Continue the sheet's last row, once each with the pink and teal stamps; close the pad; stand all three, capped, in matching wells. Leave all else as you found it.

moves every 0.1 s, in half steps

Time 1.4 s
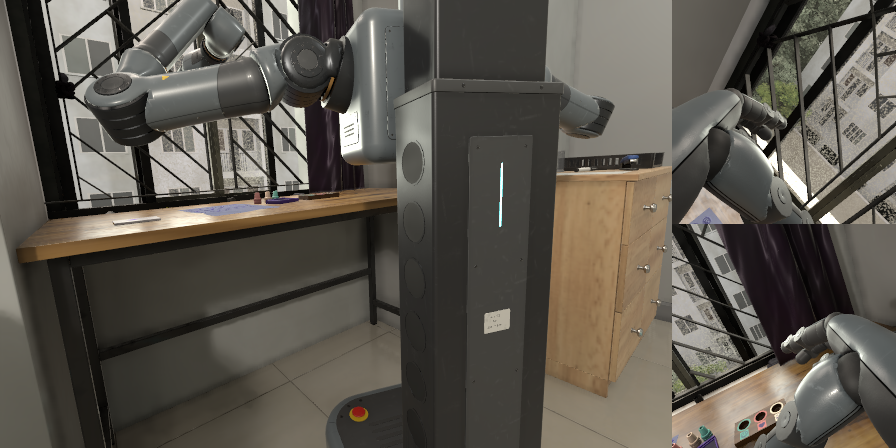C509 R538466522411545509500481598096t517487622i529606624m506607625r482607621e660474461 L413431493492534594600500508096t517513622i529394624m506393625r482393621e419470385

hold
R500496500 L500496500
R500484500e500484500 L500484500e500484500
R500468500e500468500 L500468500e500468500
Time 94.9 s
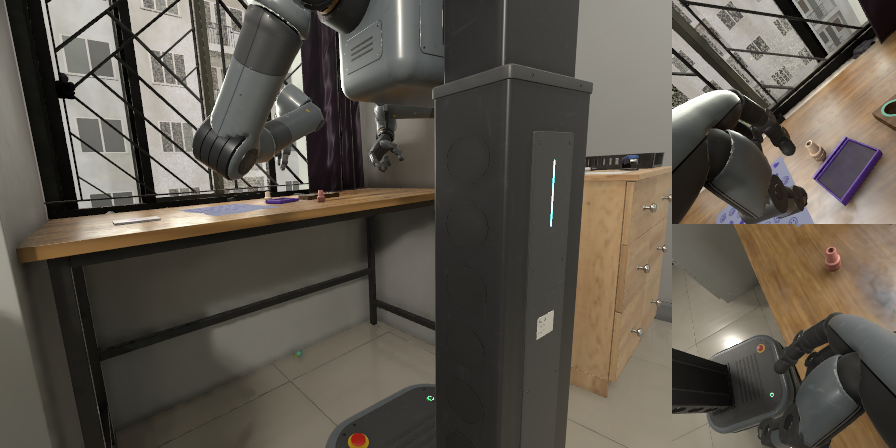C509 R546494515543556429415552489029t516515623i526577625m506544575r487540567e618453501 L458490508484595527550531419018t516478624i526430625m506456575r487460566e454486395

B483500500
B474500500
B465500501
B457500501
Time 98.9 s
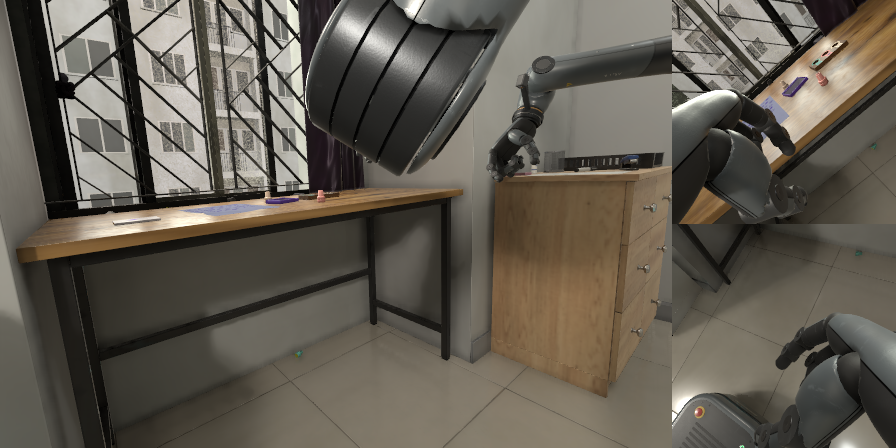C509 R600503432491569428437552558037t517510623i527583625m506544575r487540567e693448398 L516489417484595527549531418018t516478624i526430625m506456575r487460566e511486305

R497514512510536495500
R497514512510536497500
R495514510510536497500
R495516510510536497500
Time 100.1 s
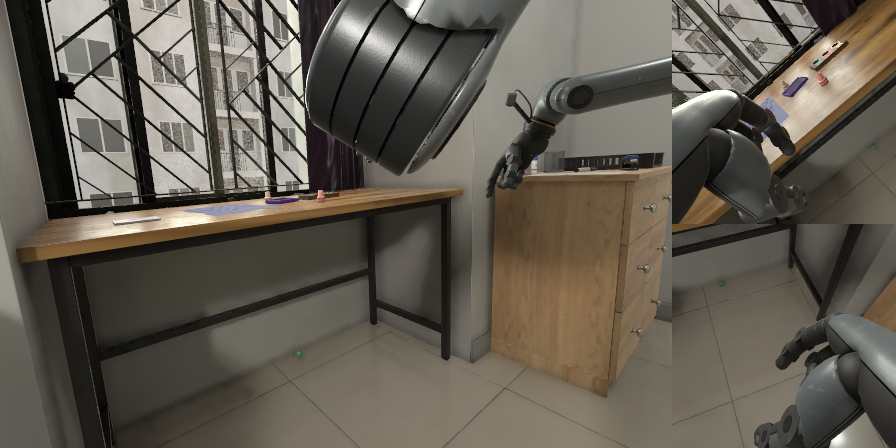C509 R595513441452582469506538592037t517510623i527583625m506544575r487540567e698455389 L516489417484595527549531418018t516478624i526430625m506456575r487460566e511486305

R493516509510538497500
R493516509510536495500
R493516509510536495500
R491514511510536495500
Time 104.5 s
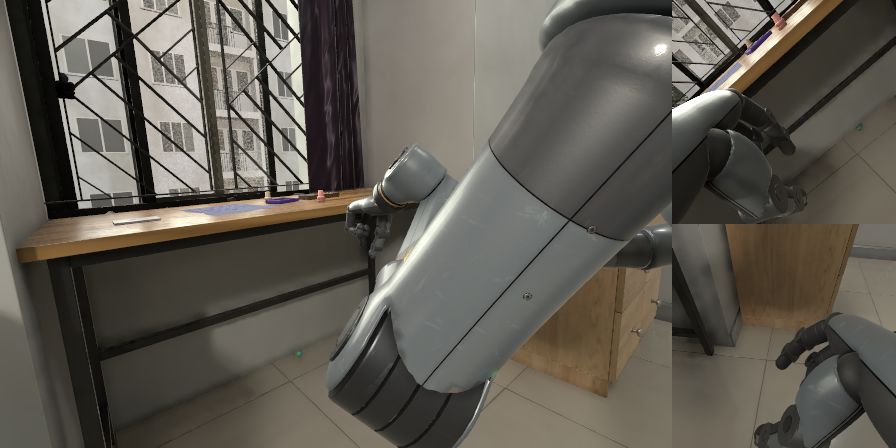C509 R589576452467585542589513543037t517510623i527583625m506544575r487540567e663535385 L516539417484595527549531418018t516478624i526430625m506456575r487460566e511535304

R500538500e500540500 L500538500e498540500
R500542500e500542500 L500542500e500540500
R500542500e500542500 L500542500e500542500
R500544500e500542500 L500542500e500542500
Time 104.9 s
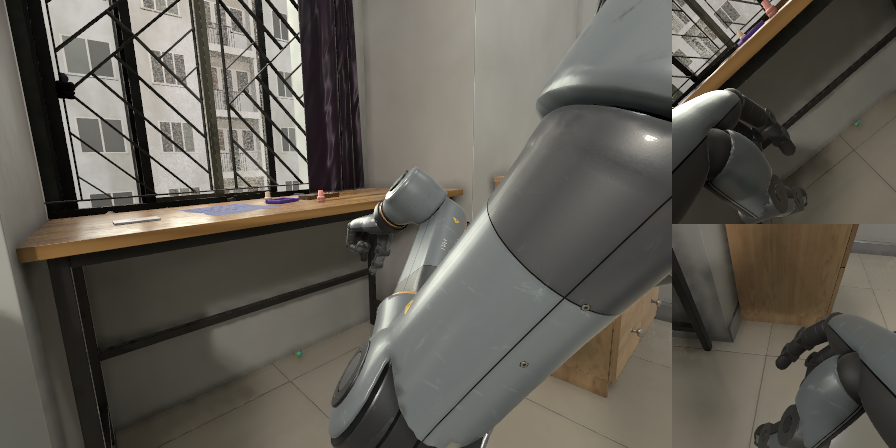C509 R589584452467585542589513543037t517510623i527583625m506544575r487540567e663544385 L516547417484595527549531418018t516478624i526430625m506456575r487460566e511544304

R500540500e500542500 L500540500e500542500
R500540500e500542500 L500542500e500542500
R500542498e500542500 L500542500e500542500
R500540498e500542500 L500540500e500542500
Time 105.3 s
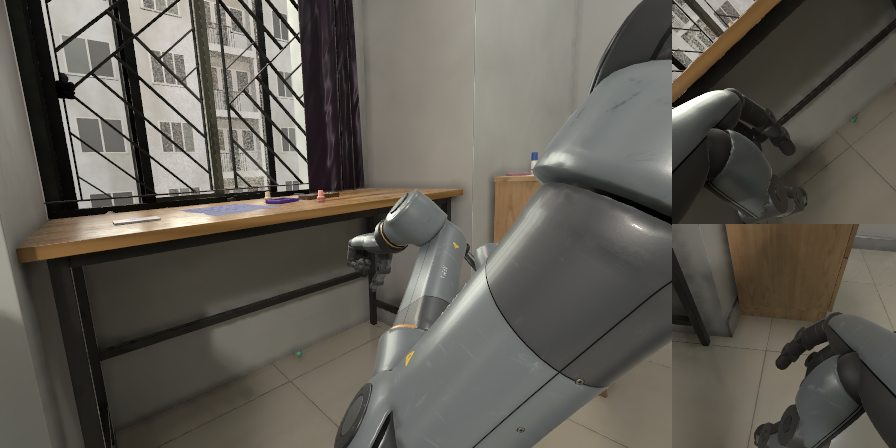C509 R589594452467585542589513543037t517510623i527583625m506544575r487540567e663553385 L516558418484595527549531418018t516478624i526430625m506456575r487460566e511553304

R502540500e500540500 L500538500e500540500
R502540500e500540500 L500538500e500540500
R500540500e500540502 L500540500e500540500
R500540500e498540500 L500542500e500542500
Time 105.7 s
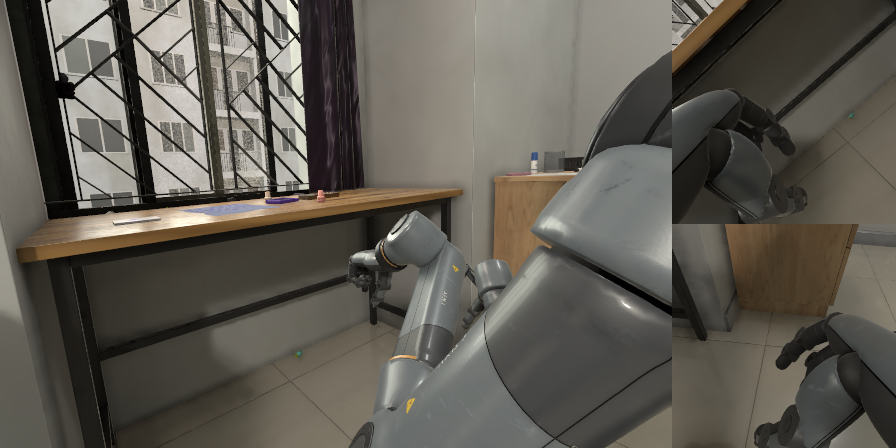C509 R589603452467585542589513543037t517510623i527583625m506544575r487540567e663562385 L516566418484595527549531418018t516478624i526430625m506456575r487460566e511562304

R500542500e498540500 L500542500e500540498
R500540500e498540500 L500538498e500540500
R500538500e498540500 L500538498e500540500
R500538500e500540500 L500540500e500540500
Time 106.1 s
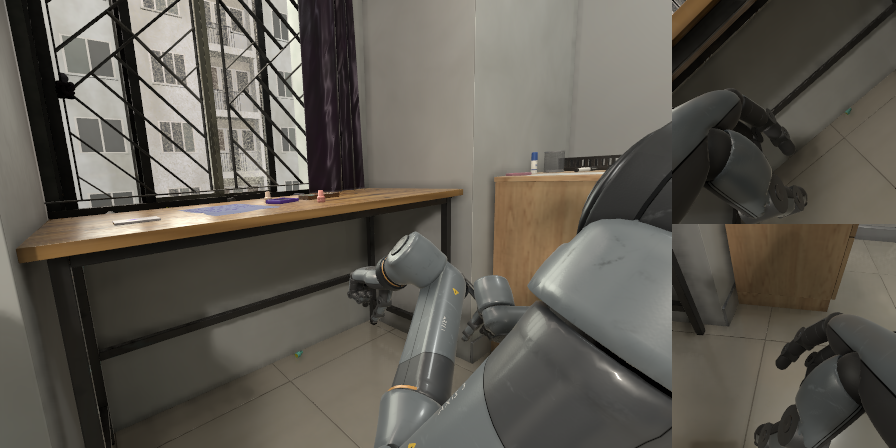C509 R589612452467585542589513543037t517510623i527583625m506544575r487540567e663571385 L516575417484595527549531418018t516478624i526430625m506456575r487460566e511571304

R500540500e500540500 L500540500e500540500
R500540500e500540502 L500540500e500540500
R500536500e500540502 L500536500e498540502
R500530500e500540502 L500530500e498538504
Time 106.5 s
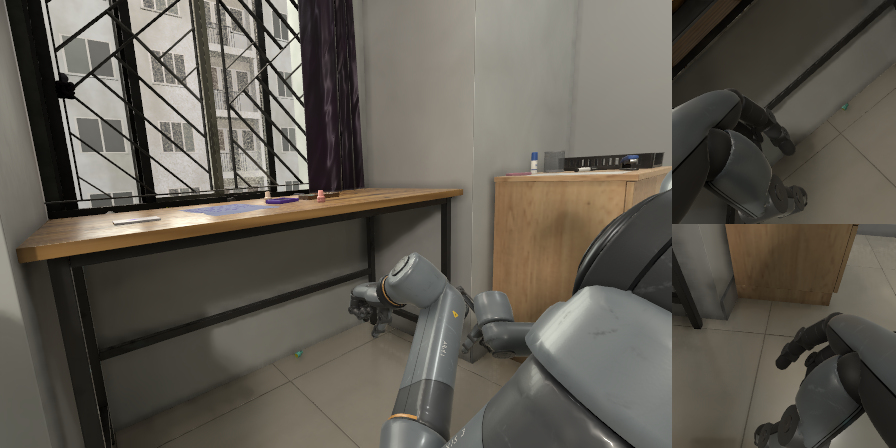C509 R589621452467585542589513543037t517510623i527583625m506544575r487540567e663580385 L516584417484595527549531418018t516478624i526430625m506456575r487460566e511580304

R500524500e500534502 L500524500e498532504
R500518500e500522502 L502518500e500522502
R500512500e498512500 L500512500e500512500
hold
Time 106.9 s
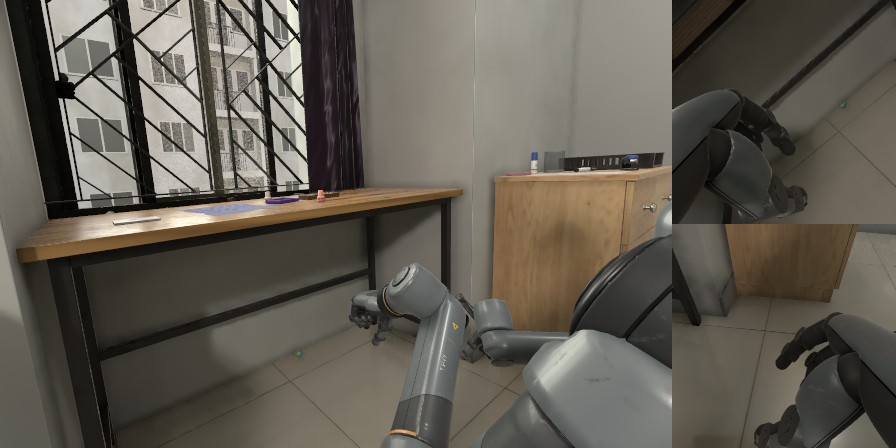C509 R589624452467585542589513543037t517510623i527583625m506544575r487540567e663585385 L516588417484595527549531418018t516478624i526430625m506456575r487460566e511585305

hold
hold
R500504500 L500504500
R500510500e500510500 L500512500e500510500
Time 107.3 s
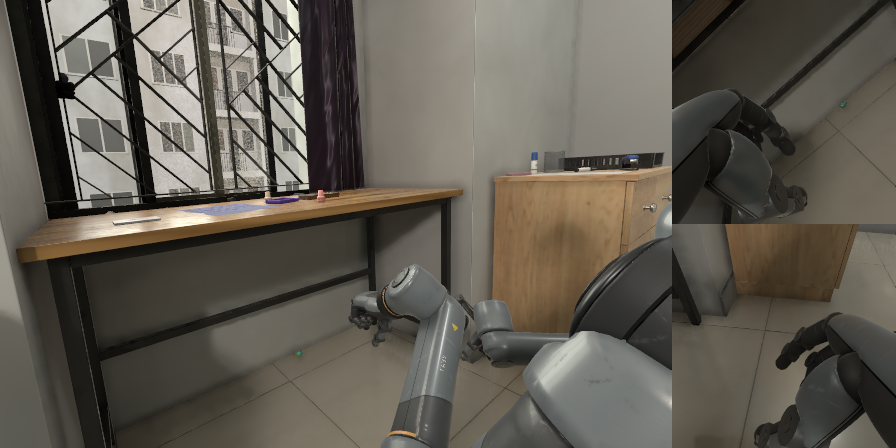C509 R589625452467585542589513543037t517510623i527583625m506544575r487540567e663585385 L516588417484595527549531419018t516478624i526430625m506456575r487460566e511585305

R500522500e500522502 L500522500e500522500
R500532500e500534502 L500532500e500534500
R500540500e500540500 L500540500e500540500
R500550500e498544498 L502550500e502544496
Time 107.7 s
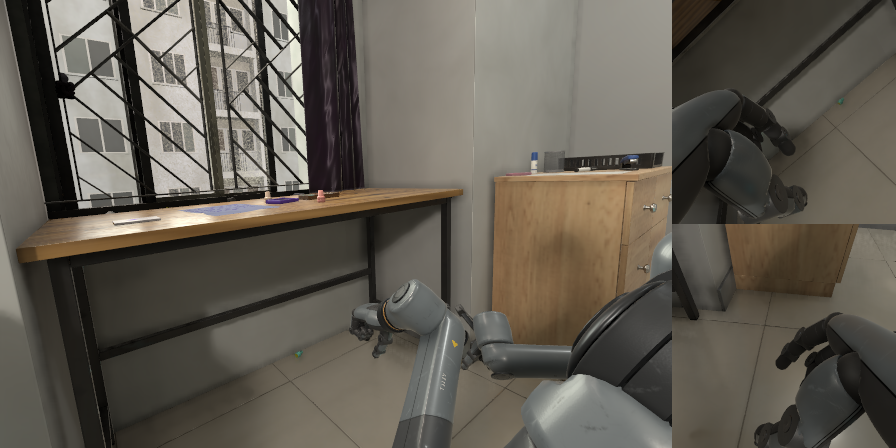C509 R589633452467585542589513543037t517510623i527583625m506544575r487540567e663592385 L516596417484595527549531418018t516478624i526430625m506456575r487460566e511592305

R500552500e498544498 L500552500e502544496
R500546500e500542500 L500546500e500542498
R500544500e500542500 L500542500e500542498
R500540500e500542500 L500538500e500542500
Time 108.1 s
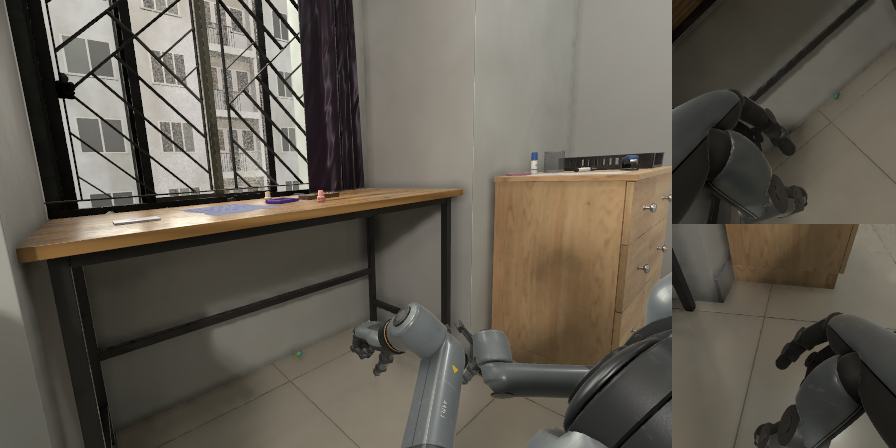C509 R589644452467585542589513543037t517510623i527583625m506544575r487540567e663601385 L516607417484595527549531418018t516478624i526430625m506456575r487460566e511601304

R500540498e500542500 L500540500e500542500
R500540500e500542500 L500540500e500542500
R500542500e500542500 L500542500e500542500
R500542500e500542500 L500542500e500542500
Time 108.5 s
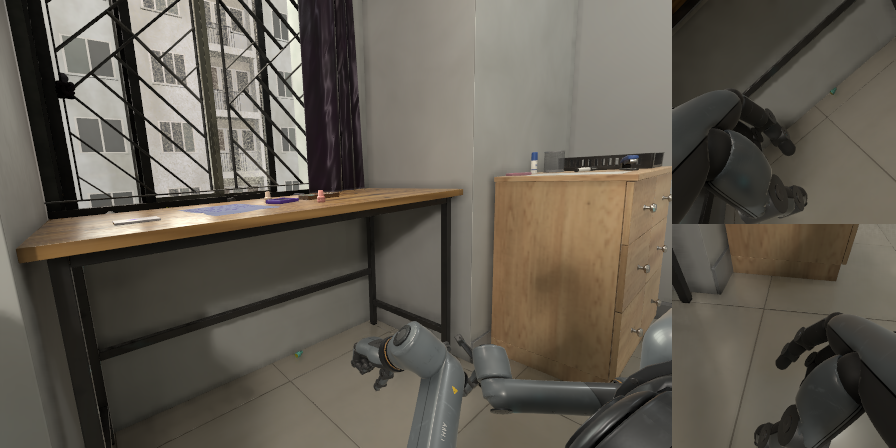C509 R589653452467585542589513543037t517510623i527583625m506544575r487540567e663610385 L516616417484595527549531418018t516478624i526430625m506456575r487460566e511610304

R500542500e500542500 L500542500e500542500
R500540500e500542500 L500542500e500542500
R500542500e500542500 L500542500e500542500
R500542500e500542500 L500542500e500542500
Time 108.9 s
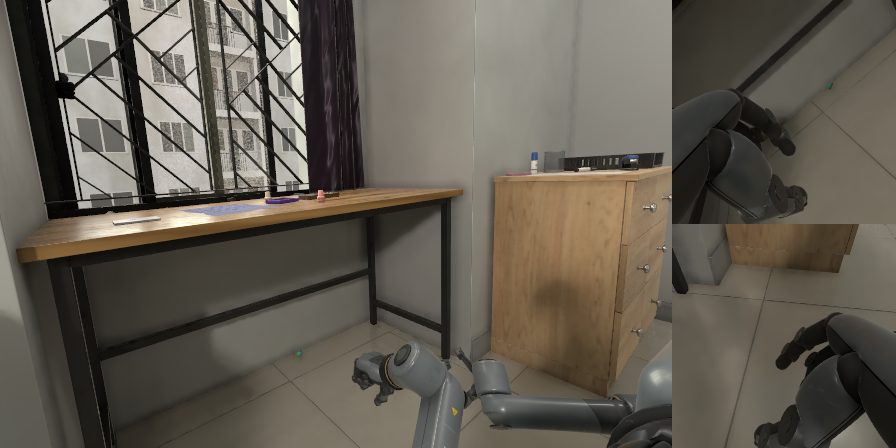C509 R589662452467585542589513543037t517510623i527583625m506544575r487540567e663620385 L516625417484595527549531418018t516478624i526430625m506456575r487460566e511620304

R500540500e500542500 L500540500e500542500
R500540500e500542500 L500540500e500542500
R500540500e500542500 L500540500e500542500
R500536500e500540502 L500536500e498540502
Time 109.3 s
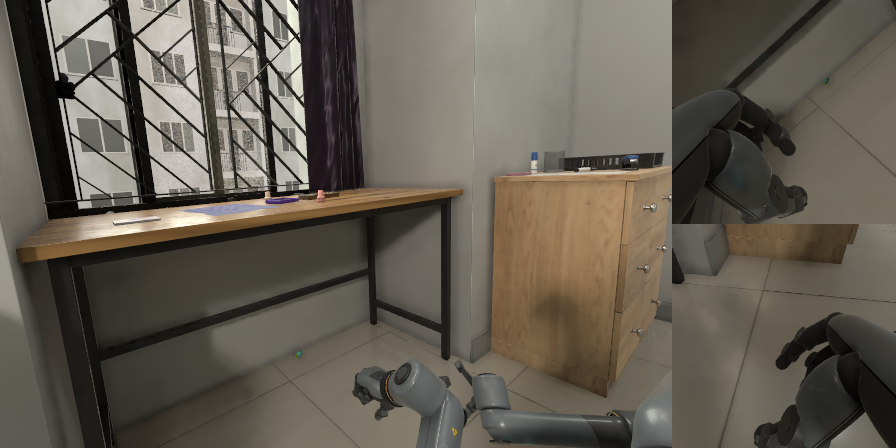C509 R589671452467585542589513543037t517510623i527583625m506544575r487540567e663629385 L516634417484595527549531418018t516478624i526430625m506456575r487460566e511629304

R500526500e500536502 L500526500e498536504
R500514500e500522502 L500512500e498520504
hold
R500500500
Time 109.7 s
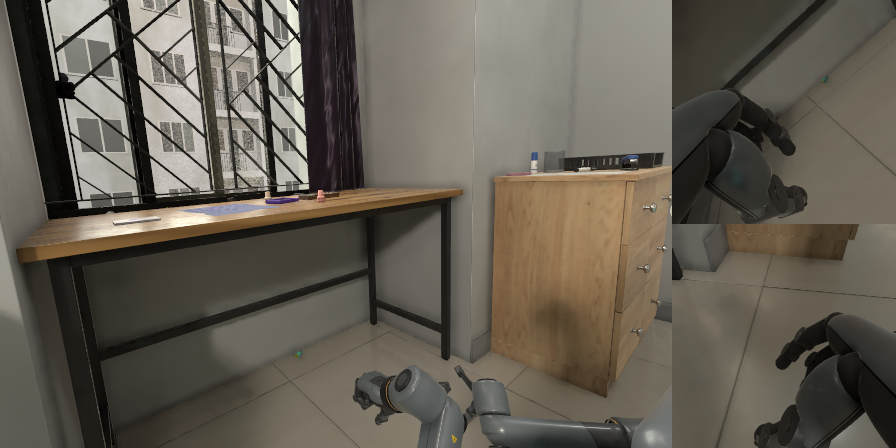C509 R589673452467585542589513543037t517510623i527583625m506544575r487540567e663634385 L516636418484595527549531419018t516478624i526430625m506456575r487460566e511634305

hold
hold
hold
B502500501
B509500502
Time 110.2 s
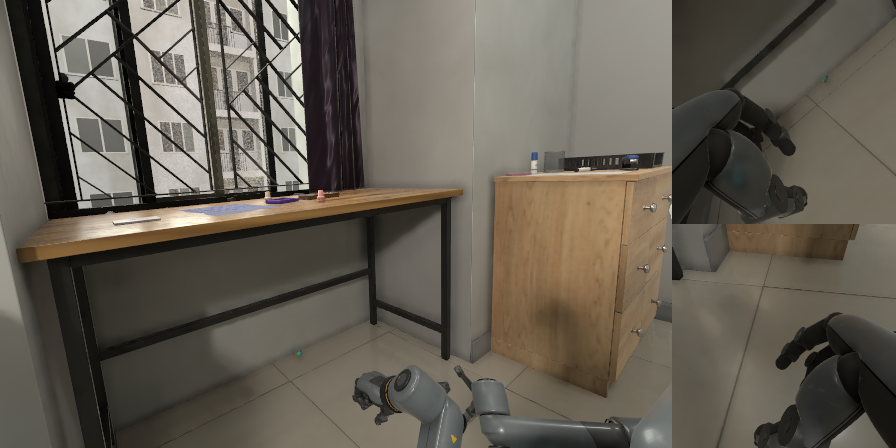C509 R588673452467585542589513543037t517510623i527583625m506544575r487540567e663634385 L515636418484595527549531419018t516478624i526430625m506456575r487460566e511634305

L500502500 B520500503
B532500505
B542500507
B550500509
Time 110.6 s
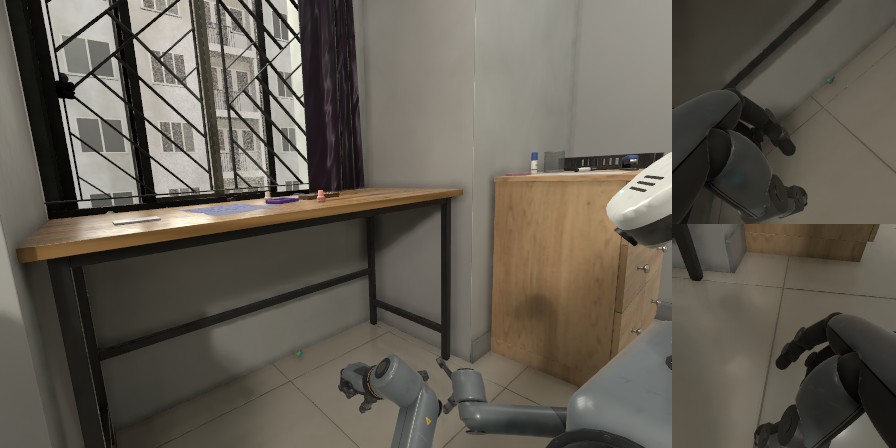C509 R580673462467585542589513545037t517510623i527583625m506544575r487540567e656634397 L508637427484595527550531419018t516478624i526430625m506456575r487460566e504634315

B556501509
B561501510
B565501509
B566500508
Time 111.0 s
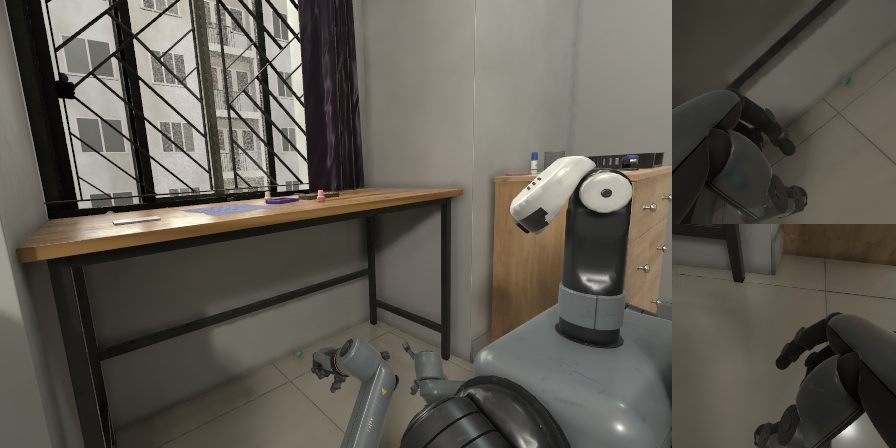C509 R558673487465585541587513547037t517510623i527583625m506544575r487540567e638634421 L487637449483595526552531421018t516478624i526430625m506456575r487460566e489634334

B565501509
B562501510
B557501509
B550500505
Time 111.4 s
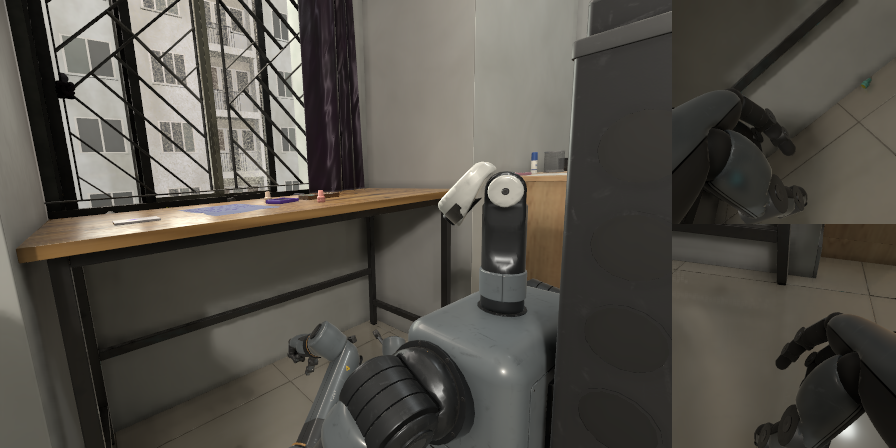C509 R539674508464585539586513550037t517510623i527583625m506544575r487540567e620634445 L469637468482595525555531422018t517478624i526430625m506456575r487460566e474634353

B542500505
B532500505
B521500505
B510500502
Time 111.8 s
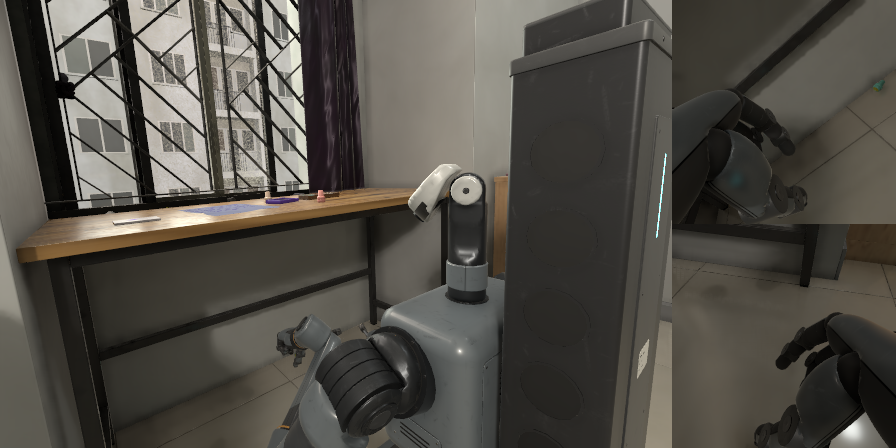C509 R530674517464585539585513551037t517510623i527583625m506544575r487540567e610634457 L460637477482595525556531423018t517478624i526430625m506456575r487460566e465634364

B507500505
B514500514
B527501527
L498502498 B540502539
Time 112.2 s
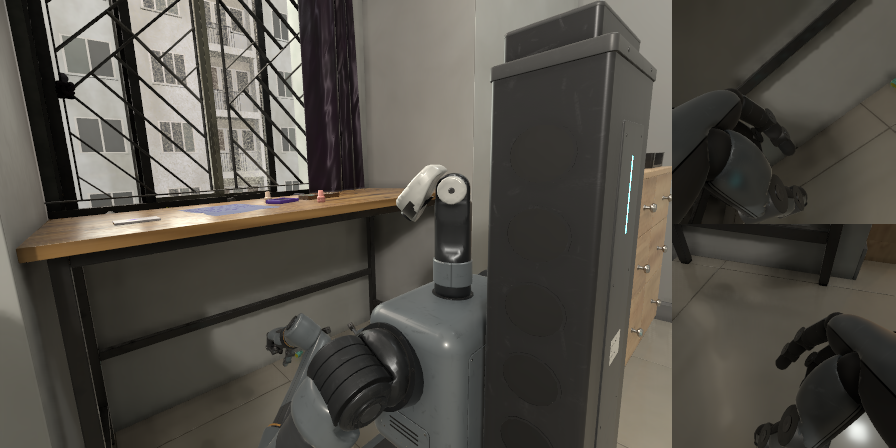C509 R516673522461585537582513556037t517510623i527583625m506544575r487540567e603634464 L449637478480595524560531426018t517478624i526430625m506456575r487460566e462634365

R498500500 B550502548
B557503553
B560503557
B561503559
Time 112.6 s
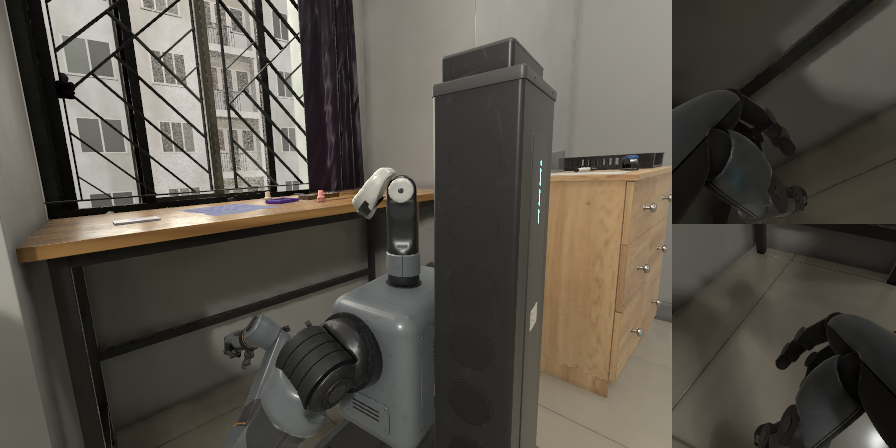C509 R475673531456585530572513569037t517510623i527583625m506544575r487540567e571634488 L416637476477595521571531437018t517478624i526430625m506456575r487460566e448634367

B560503556
B555503552
B547502545
B537502534
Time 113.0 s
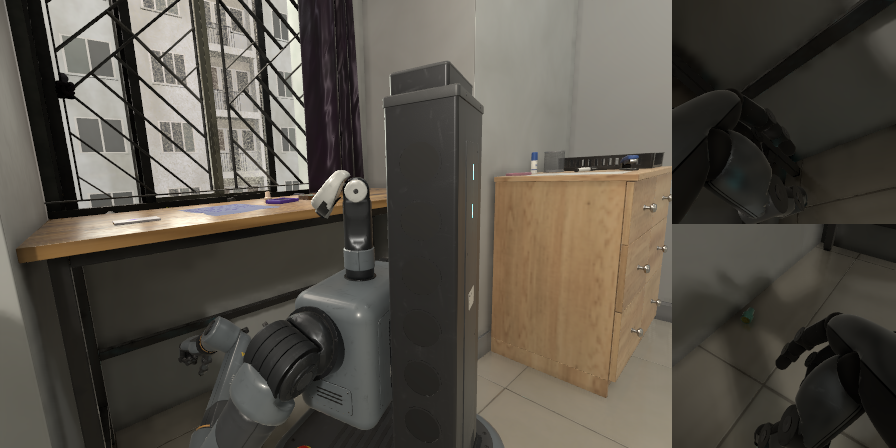C509 R436673533452585523560513579037t517510623i527583625m506544575r487540567e536634506 L387637470474595517580531449018t517478624i526430625m506456575r487460566e434634367

B525501523
B512501510
R502500500 L502498502
hold
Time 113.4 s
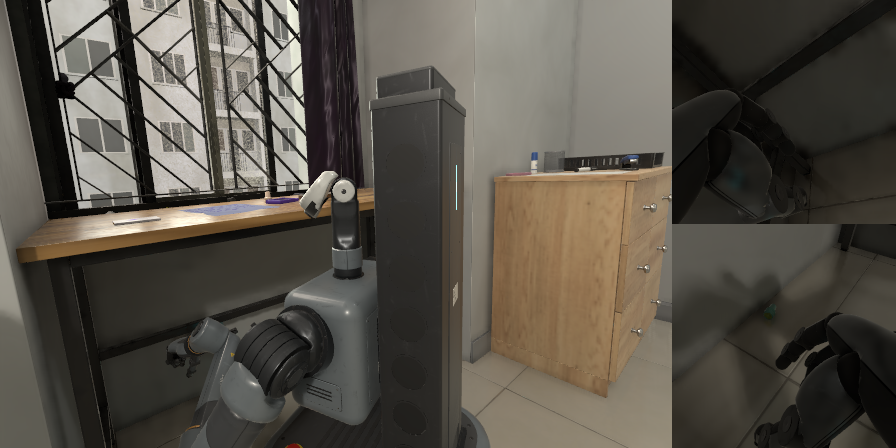C509 R429674533451585522558513580037t517510623i527583625m506544575r487540567e526634510 L381637469473595516582531451018t517478624i526430625m506456575r487460566e430634367

hold
hold
R508512528t500499500i500501500 B500500500
R518524557502502500500t500498500i500502500
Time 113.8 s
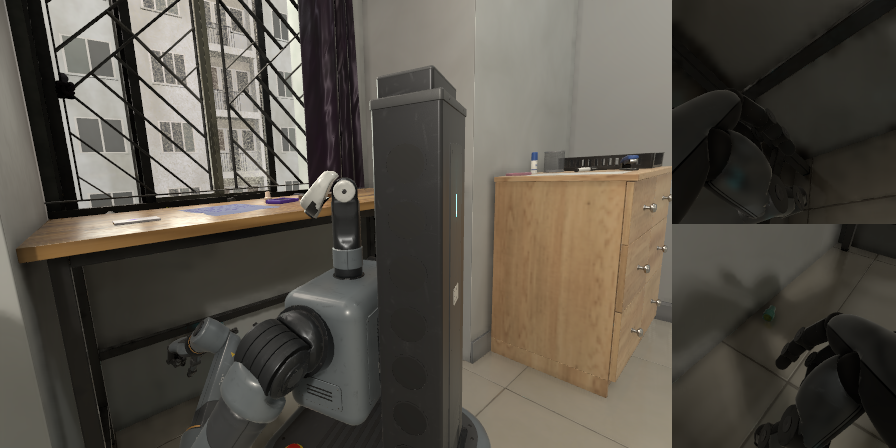C509 R430676538452585522558513580038t517509623i527583625m506544575r487540567e527634511 L381637469473595516581531451018t517478624i526430625m506456575r487460566e430634367

R525532578502504500500
R528536590e522482523
R528540594502502500500e518480525
R531538596502504500500e513484519
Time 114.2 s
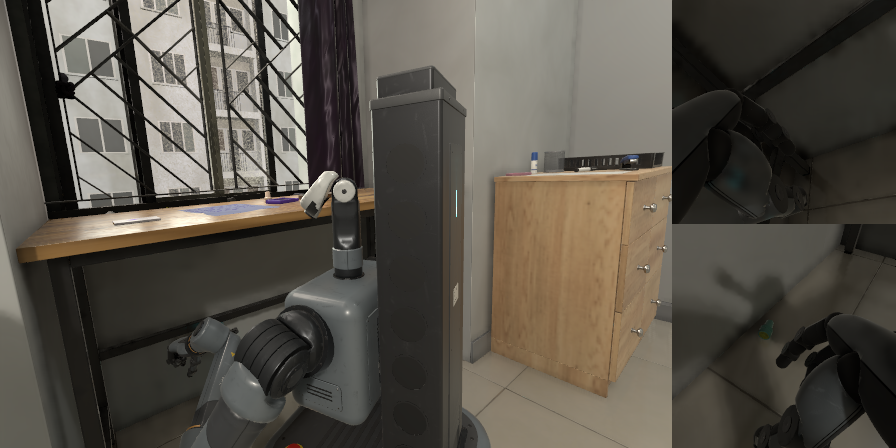C509 R436684557452585524560511579040t517508623i527585625m506544575r487540567e532630515 L381637469473595516581531451018t517478624i526430625m506456575r487460566e430634367

R531538596502504500500e507486516
R531538596502504500500e501486516
R528538594502504500500e495488514
R528538594e489490513
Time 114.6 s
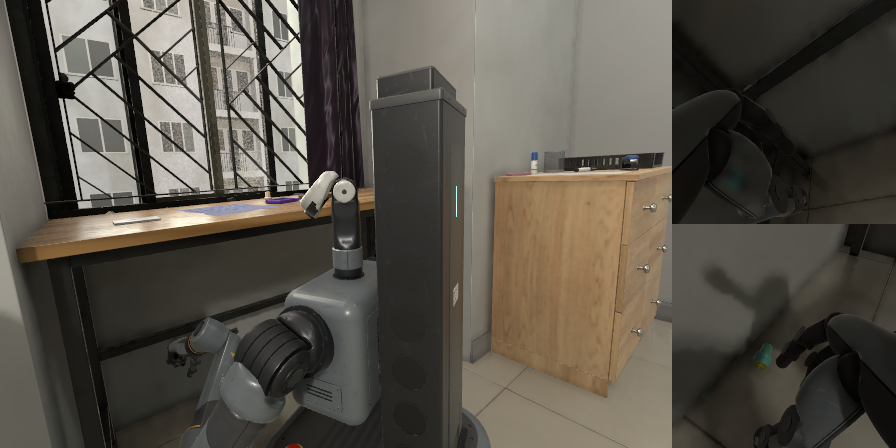C509 R442692579453584527562510577040t517508623i527585625m506544575r487540567e532628518 L381637469473595516581531451018t517478624i526430625m506456575r487460566e430634367

R528536590502502500500e483490509
R526534582502504500500e476492508
R521526567
R515520547502502500500
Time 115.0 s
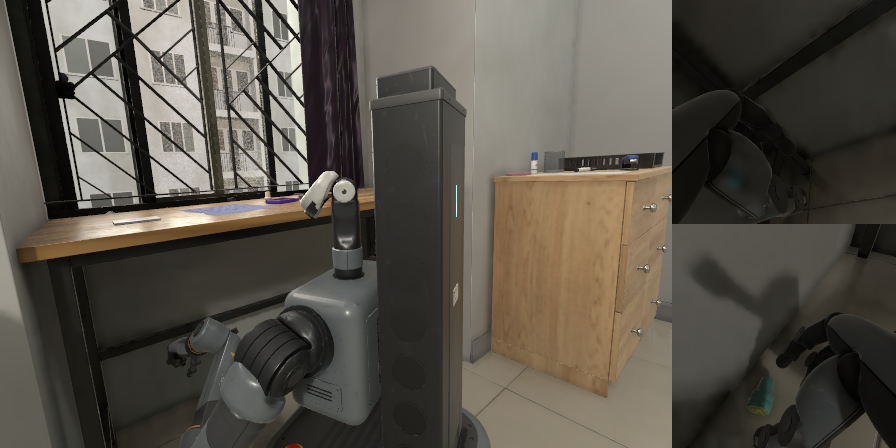C509 R448699595454584528564510576040t517508623i527585625m506544575r487540567e527626520 L381637469473595516581531451018t517478624i526430625m506456575r487460566e430634367

R508510526
hold
hold
hold
R488518503500502500500
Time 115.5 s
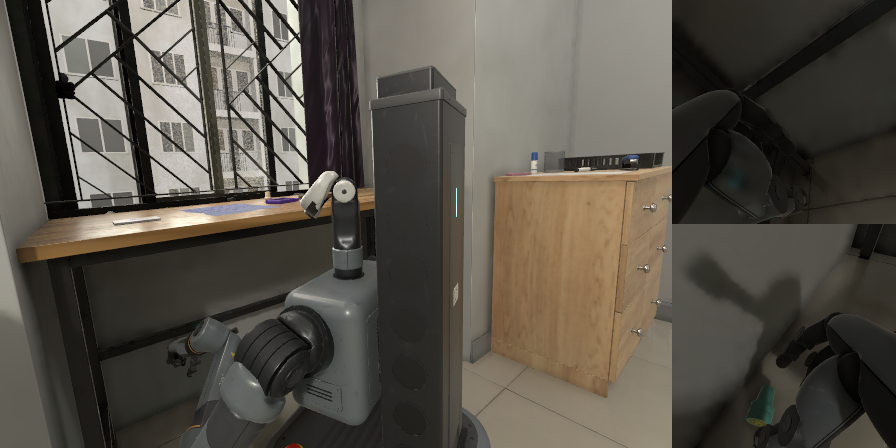C509 R448700597454584529564509576040t517508623i527585625m506544575r487540567e525626520 L381637469473595516581531451018t517478624i526430625m506456575r487460566e430634367

R480534507500506500500
R482534505
R492524505
R498514502
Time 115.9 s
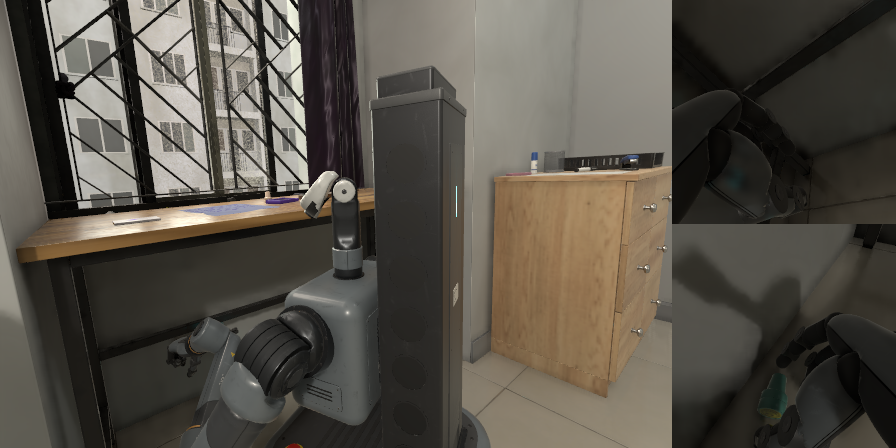C509 R445707599455584530566509574040t517508623i527585625m506544575r487540567e516627518 L381637469473595516581531451018t517478624i526430625m506456575r487460566e430634367

R500504500
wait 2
Rt500503500i500497500
Rt500505500i500494500
hold
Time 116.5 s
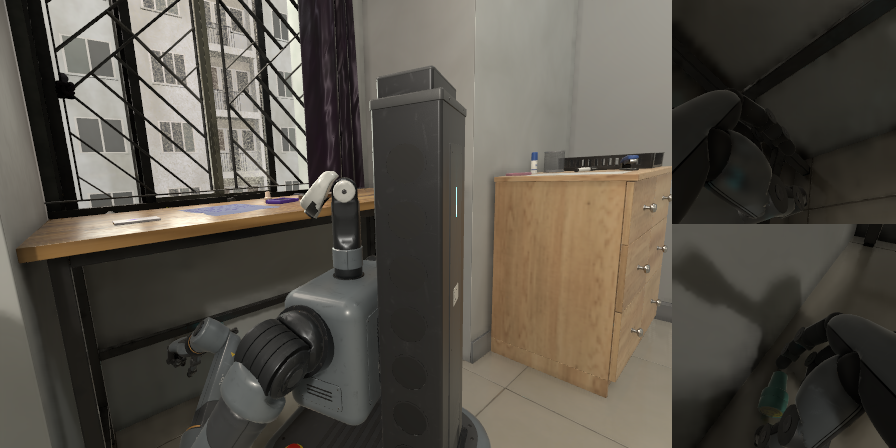C509 R445708599455584530566509574036t517510623i527582625m506544575r487540567e515627517 L381637469473595516581531451018t517478624i526430625m506456575r487460566e430634367

Ri500495500
Rt500503500i500495500
Ri500495500
Rt500503500i500496500
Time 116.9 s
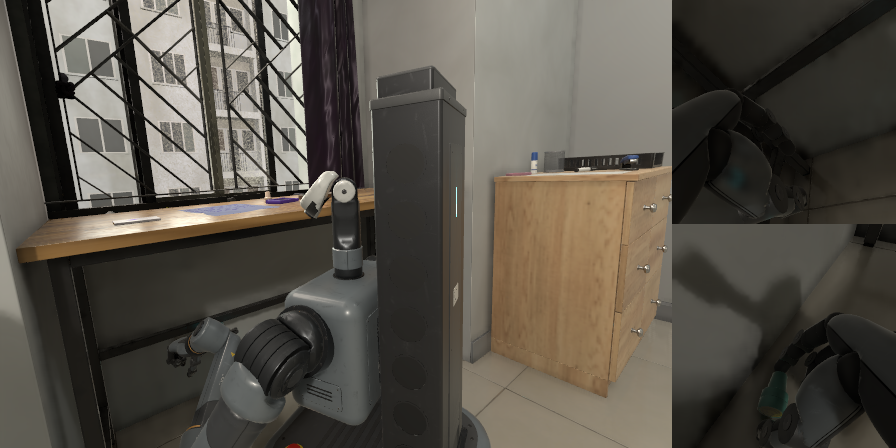C509 R445708599455584530566509574029t517514623i526576625m506544575r487540567e515627517 L381637469473595516581531451018t517478624i526430625m506456575r487460566e430634367

Rt500504500i500495500
R500500502t500504500i500496500
Rt500504500i500496500
R500500500t500504500i500496500
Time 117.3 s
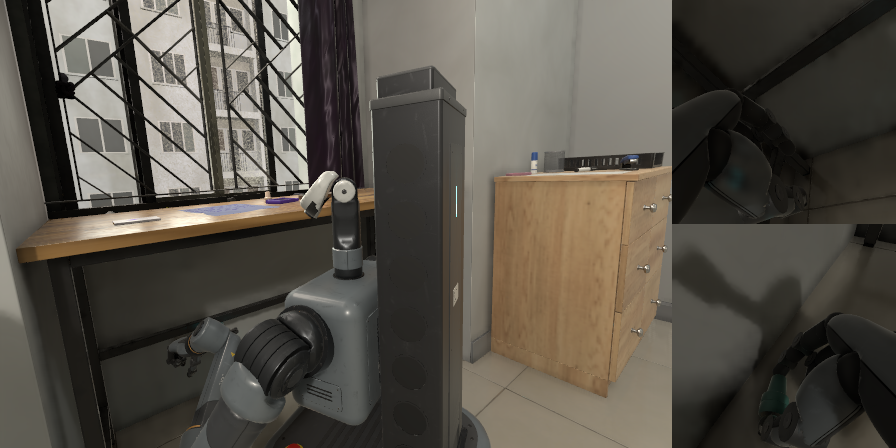C509 R445708599455584530566509574023t517518623i526571625m506544575r487540567e515627517 L381637469473595516581531451018t517478624i526430625m506456575r487460566e430634367

Rt500504500i500496500
Rt500501500i500498500
Rt500506499i499494498m500500498r500500498
Rt500510498i499490497m500500497r500500497
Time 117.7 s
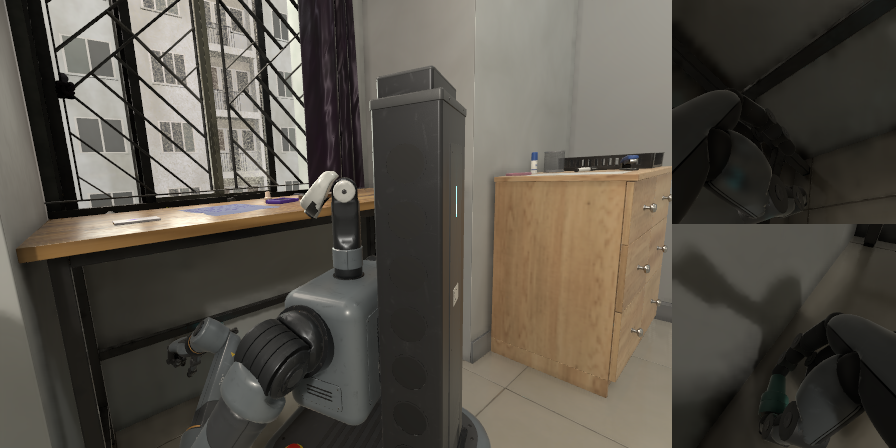C509 R445708599455584530566509574021t517519623i526570625m506544574r487540566e515627517 L381637469473595516581531451018t517478624i526430625m506456575r487460566e430634367

Rt501512498i499488497m500500497r500500497
Rt502513498i499488497m500500497r500500497
Rt502513498i499488497m500500497r500500497
Rm500500497r500500497
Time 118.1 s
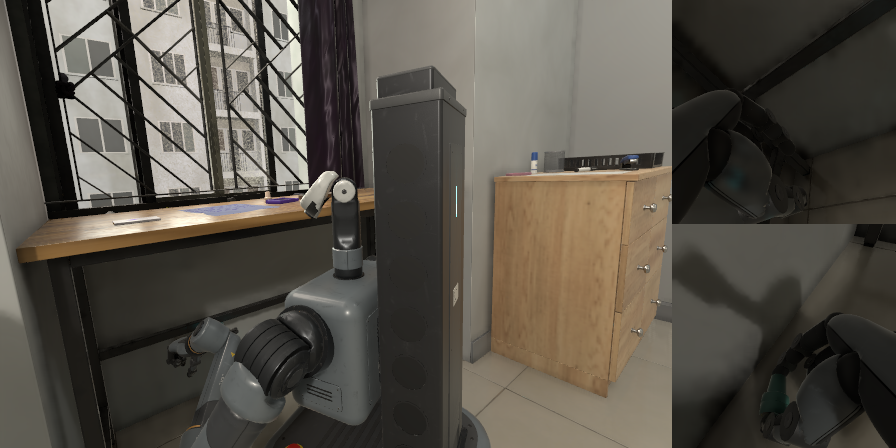C509 R445708599455584530566509574020t516520623i525568624m506544570r487540562e515627517 L381637469473595516581531451018t517478624i526430625m506456575r487460566e430634367

Rm500500497r500500497
Rm500500497r500500497
Rm500500497
Rm500500497r500501498
Rm500500497
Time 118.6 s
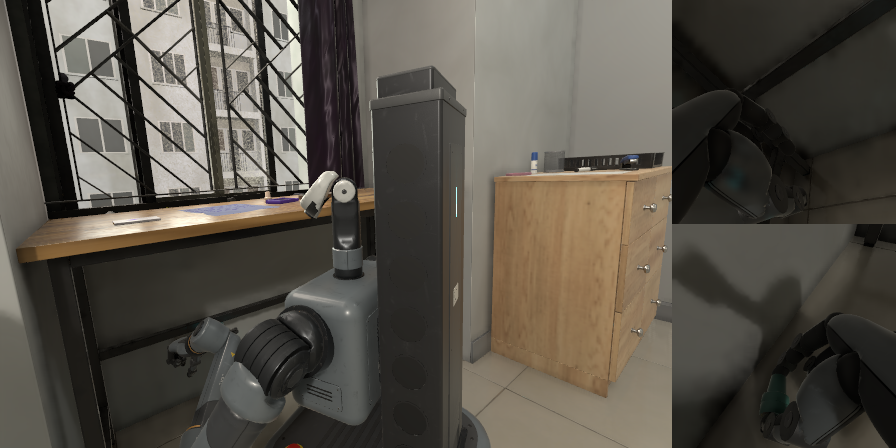C509 R445708599455584530566509574020t516520623i525568624m506544566r487540558e515627517 L381637469473595516581531451018t517478624i526430625m506456575r487460566e430634367

Rm500501498r500501499
Rr500501499
Rr500501499
Rr500501499
Rt503513498
Rr500501500
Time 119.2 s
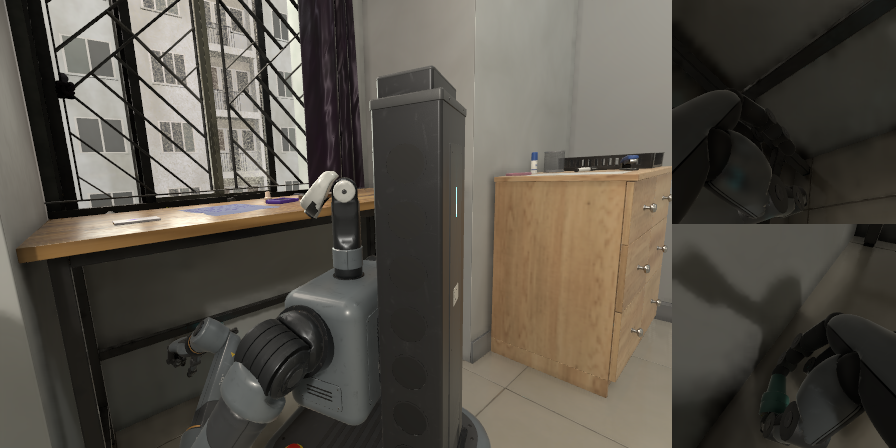C509 R445708599455584530566509574020t517520623i525568624m506545564r486542556e515627517 L381637469473595516581531451018t517478624i526430625m506456575r487460566e430634367

hold
Rt502513498
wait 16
Rt503513498
hold
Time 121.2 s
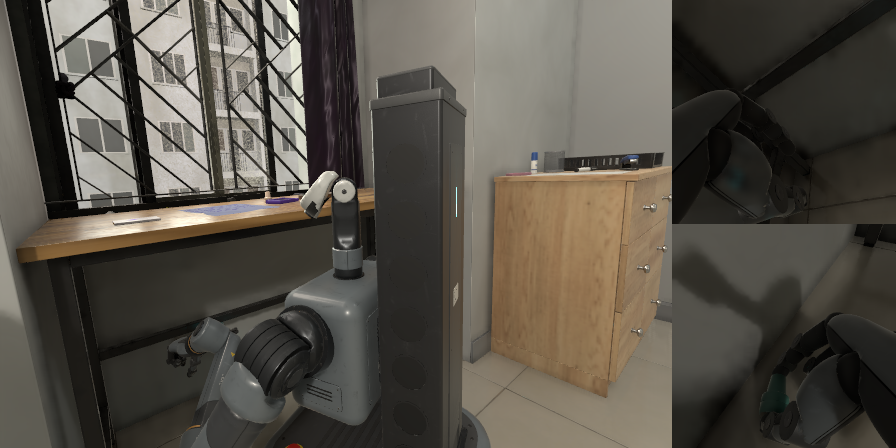C509 R445708599455584530566509574020t517520623i525568624m506545564r486543557e515627517 L381637469473595516581531451018t517478624i526430625m506456575r487460566e430634367

hold
hold
hold
R504484494
R507468485
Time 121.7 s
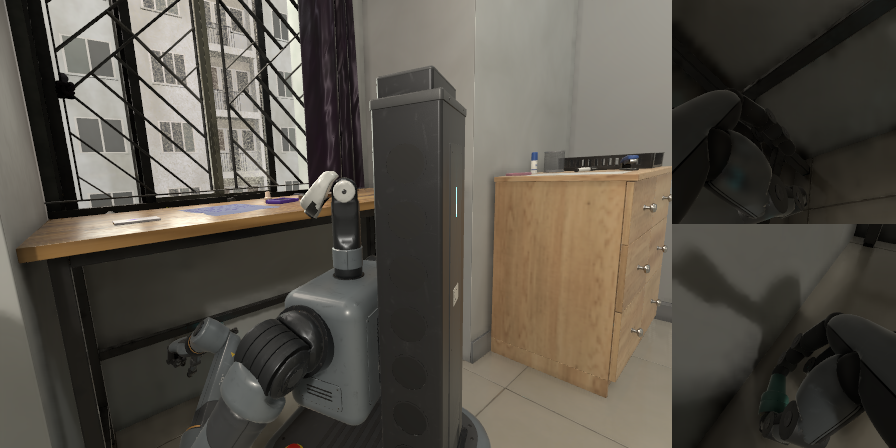C509 R445706598455584530566509574020t517520623i525568624m506545564r486543557e517627518 L381637469473595516581531451018t517478624i526430625m506456575r487460566e430634367

R506458466
R502458444e559498506
R499458426e554500500
R496460414e547504491
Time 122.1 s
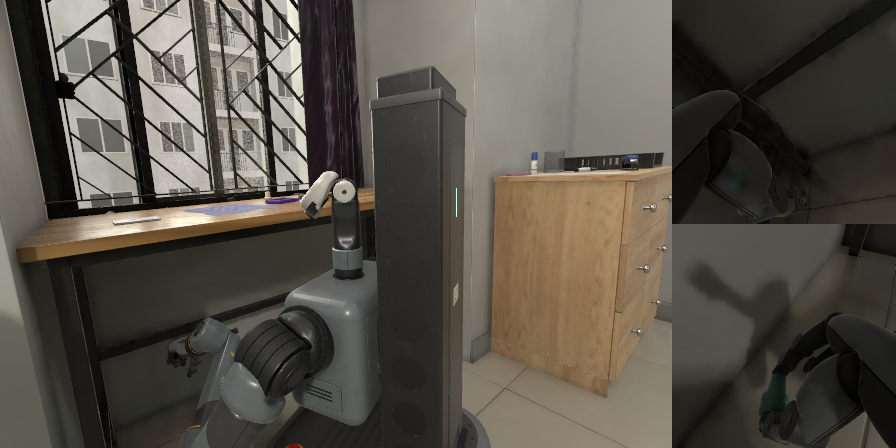C509 R446698590455584530566509574020t517520623i525568624m506545564r486543557e529627519 L381637469473595516581531451018t517478624i526430625m506456575r487460566e430634367

R496462408e539508487
R494462408e531508486
R494462408e525510484
R494460410e519510483
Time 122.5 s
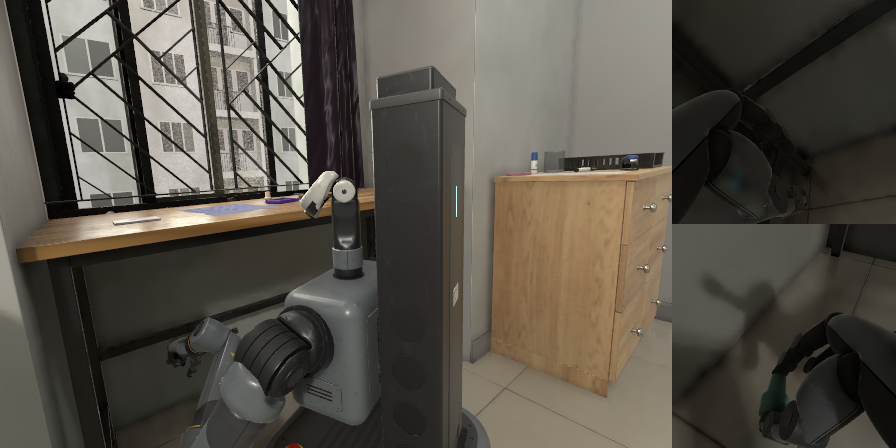C509 R446688567455584530566509574020t517520623i525568624m506545564r486543557e537629516 L381637469473595516581531451018t517478624i526430625m506456575r487460566e430634367

R494464414500500500500e512516475
R495468422t502513497e508526463
R496476438e504524468
R497482456
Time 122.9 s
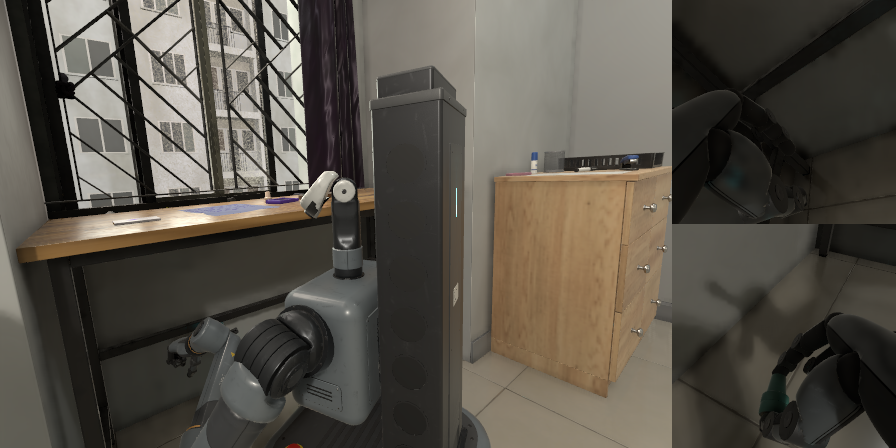C509 R445681551454584530566509574020t517520623i525569624m506545564r486543557e539633510 L381637469473595516582531451018t517478624i526430625m506456575r487460566e430634367

R496490476t502513498
hold
hold
hold
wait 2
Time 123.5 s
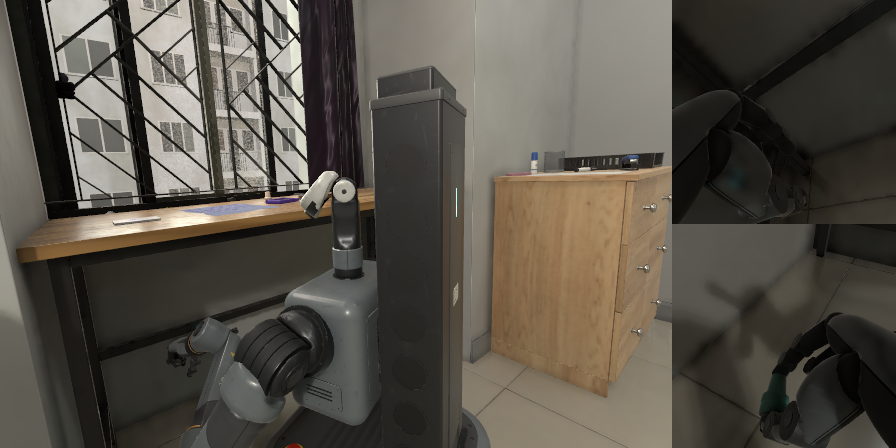C509 R445680548455584530566509574020t517520623i525568624m506545564r486543557e538634509 L381637469473595516581531451018t517478624i526430625m506456575r487460566e430634367

hold
B494500495
B483500485
B470501472
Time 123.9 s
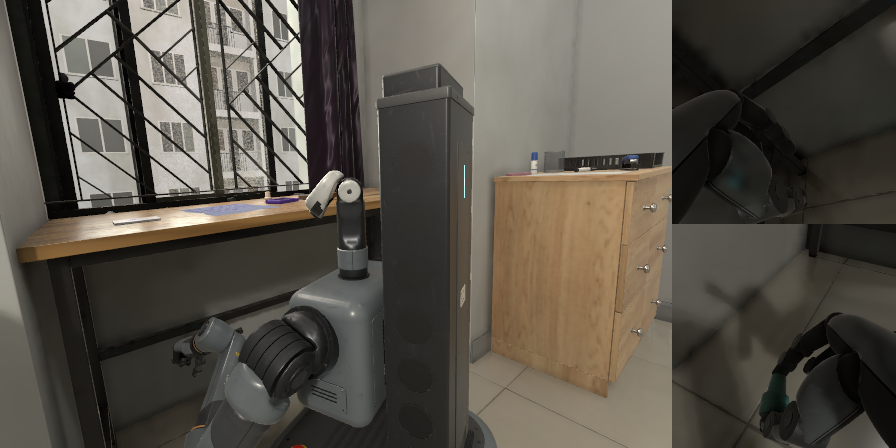C509 R452680547456584531568509572020t517520623i525568624m506545564r486543557e543634507 L387637470474595517580531449018t517478624i526430625m506456575r487460566e432634367

R502500500 L502498502 B458502461
R504500502 B449502454
B442503450
B439503446
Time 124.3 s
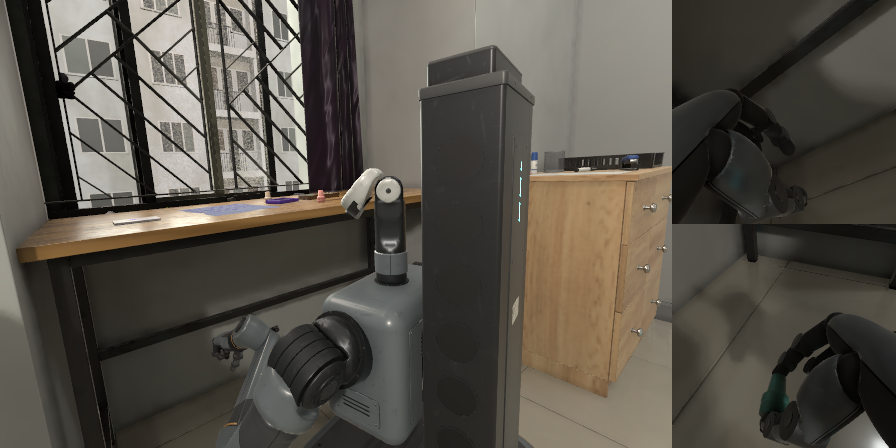C509 R493680542461584538578509562020t517520623i525568624m506545564r486543557e574634490 L417637476477595520572531438018t517478624i526430625m506456575r487460566e445634367

B438503445
L500500500 B440503448
B445503452
B453502459
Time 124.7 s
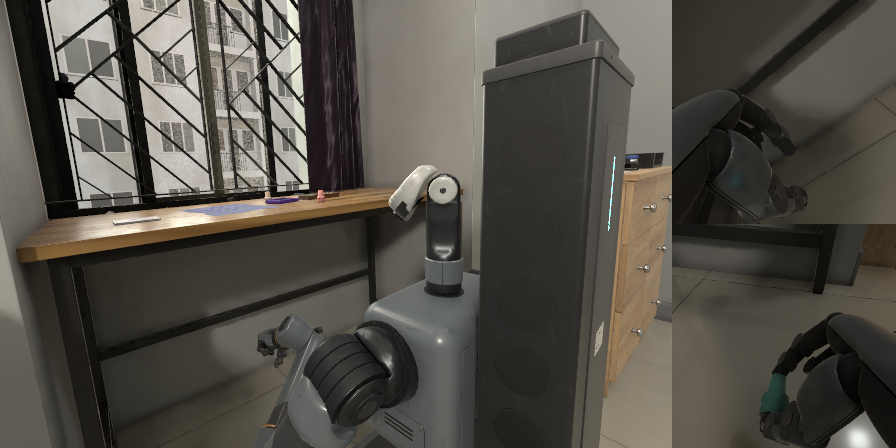C509 R535680530467584544587509548020t517520623i525568624m506545564r486543557e608634465 L449637476480595524561531427018t517478624i526430625m506456575r487460566e460634365

B463501470
R498500500 B475501480
B488500490
R498500500 L498502498 B493500497
